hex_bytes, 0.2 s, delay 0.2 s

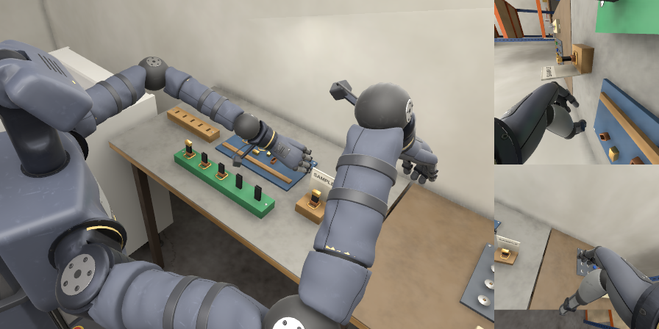R 276 469 499, 0 100 0, 86 0 51, 96, tips 15 -12 123, 21 106 124, 4 106 125, -13 107 122, -28 104 102. L 194 744 853, 61 64 47, -61 0 80, 17, tips 15 -25 124, 15 -70 125, 7 -43 74, -10 -40 66, -22 -39 60. Base. Camera 802, 2 66 75, 100 -3 0

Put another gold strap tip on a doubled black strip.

800800800800800800000800800800800800800800800800800800800800800800801801806800800800D228008008008008008008008008008008008008008008007F38007E9
